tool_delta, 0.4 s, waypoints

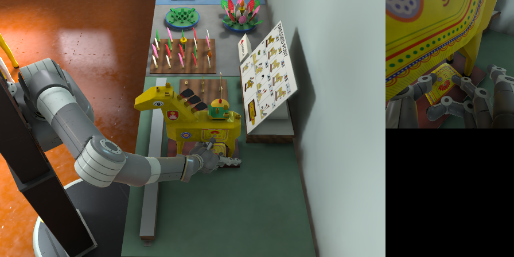R 87 1228 869, 48 59 65, 72 15 -67, 32, tips 0 -41 176, 30 93 177, 0 14 178, -30 -25 119. Base. Camera 1266, -1 78 63, 100 1 0

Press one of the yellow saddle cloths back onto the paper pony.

R504499498500502503504t500501500i500500500m500503499r500500499
